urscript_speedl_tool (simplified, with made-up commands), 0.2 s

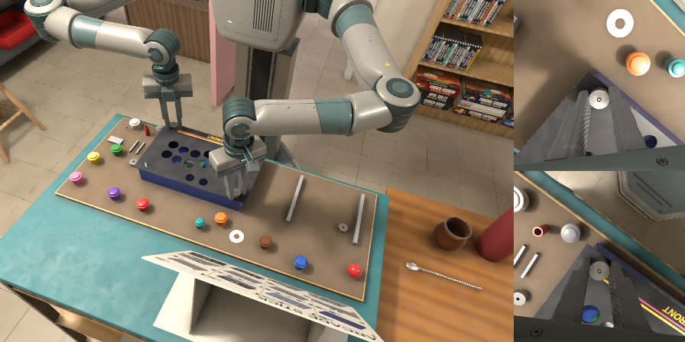R -195 741 780, 0 100 0, 99 0 16, 25. L 5 741 537, 0 100 0, -86 0 -51, 24. Base. Camera 825, 6 77 63, 100 -8 0

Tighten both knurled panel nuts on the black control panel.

right: speedl(in_tool([0.004, 0.000, 0.004, -0.01, 0.00, 1.83]), a=5)
right: rq_move(229)
left: speedl(in_tool([0.000, 0.000, 0.000, -0.04, 0.00, 1.79]), a=5)
left: rq_move(228)
set_base([0.000, 0.000, 0.00])
